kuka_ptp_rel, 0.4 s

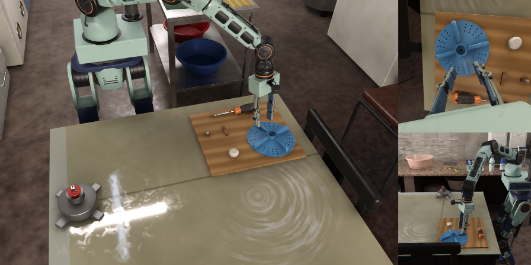R joints -44 65 17 63 -28 48 48, 462 527 76, 16 7 -98, 35 -94 -1, 52. Torso joints 405. Base. Camera 1370 12 1009, -68 20 -71, 26 96 2

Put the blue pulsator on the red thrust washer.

PTP_REL {A1 -0.32, A2 2.86, A3 -0.71, A4 -1.30, A5 -0.25, A6 -1.73, A7 0.04}
GRIP(30.3)
